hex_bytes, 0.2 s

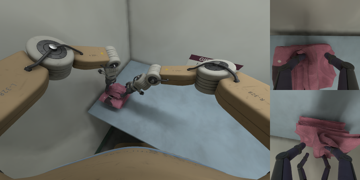R -78 515 393, -52 78 36, -41 14 -90, 53, tips 0 -35 146, 0 35 146. L -181 514 437, -23 94 24, 40 -13 91, 53, tips 0 35 146, 0 -35 146. Base. Head 0 52. Camera 624, 0 79 61, 100 0 0

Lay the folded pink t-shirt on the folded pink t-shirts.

7FE7D57F883E8117C99668008008008008008007FC82A7F77B17EC7E296A80080080080080F801800800800800800
